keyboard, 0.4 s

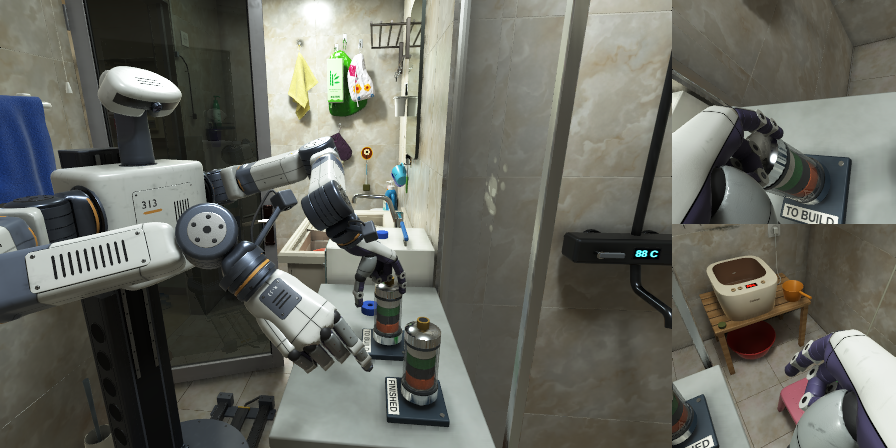R 3 282 409, 44 82 37, 63 2 -78, 54, tips 15 0 125, 15 94 125, 6 44 74, -10 40 66, -22 39 59. L 81 328 644, 0 100 0, -86 0 -51, 58, tips 15 -2 124, 21 -106 123, 6 -44 74, -10 -40 66, -22 -39 59. Base. Camera 482, 0 27 96, 100 1 0

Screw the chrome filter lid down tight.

R> x1 L> a24 f1 w25 x10 index -1 8 1
